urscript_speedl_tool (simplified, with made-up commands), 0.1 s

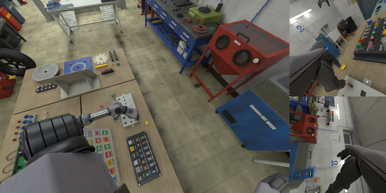R 507 494 -139, 95 30 -3, 19 -52 84, 96, tips 15 -12 123, 26 105 124, 5 106 125, -16 106 122, -40 102 103. L -79 827 241, 21 98 -1, -94 20 27, 23, tips 15 -20 125, 23 -73 125, 5 -43 74, -11 -40 66, -27 -38 59. Base. Camera 1763, 0 87 49, 100 0 0

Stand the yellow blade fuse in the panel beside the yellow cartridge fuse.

right: speedl(in_tool([0.000, 0.000, 0.000, 0.00, 0.00, 0.00]), a=5)
right: rq_move(0)
right: set_thumb([0.000, 0.000, 0.000])
right: set_index([0.000, 0.000, 0.000])
right: set_middle([0.000, 0.000, 0.000])
right: set_ring([0.000, 0.000, 0.000])
right: set_little([0.000, 0.000, 0.000])
left: speedl(in_tool([-0.015, -0.049, 0.026, 0.21, -0.25, 0.63]), a=5)
left: rq_move(194)
left: set_thumb([0.000, 0.000, 0.000])
left: set_index([0.000, 0.000, 0.000])
left: set_middle([0.000, 0.000, 0.000])
left: set_ring([0.000, 0.000, 0.000])
left: set_little([0.000, 0.000, 0.000])
set_base([0.000, 0.000, 0.00])
